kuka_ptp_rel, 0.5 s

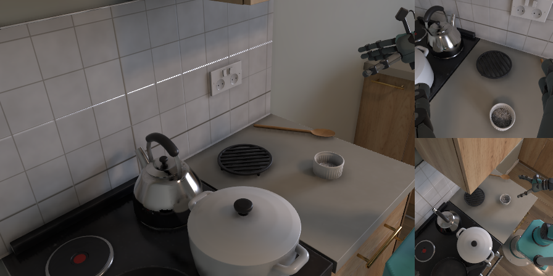R joints 63 -11 129 -78 24 59, 352 -39 368, 78 43 -46, 49 -87 1, 106, tips 0 -64 122, 19 62 123, 0 62 123, -19 84 110. Camera -37 840 693, 65 -57 -50, -68 -73 -5

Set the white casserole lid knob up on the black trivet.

PTP_REL {A1 -5.76, A2 -3.05, A3 1.46, A4 4.78, A5 0.48, A6 1.50}
GRIP(92.9)
SET_thumb({thumb_x 0.0, thumb_y 10.5, thumb_z 0.1})
SET_index({index_x 0.0, index_y -10.9, index_z 0.1})
SET_middle({middle_x 0.0, middle_y -10.9, middle_z 0.1})
